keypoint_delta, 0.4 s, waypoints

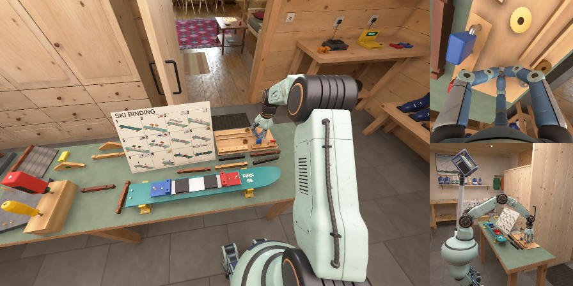R 254 644 566, 0 100 0, -15 0 99, 10, tips 0 -13 144, 12 7 144, -11 6 144. Base. Head -9 52. Camera 678, 0 78 62, 100 0 0

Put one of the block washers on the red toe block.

R482446478501500512504500492t500503499i495497497m505498497 B501500500
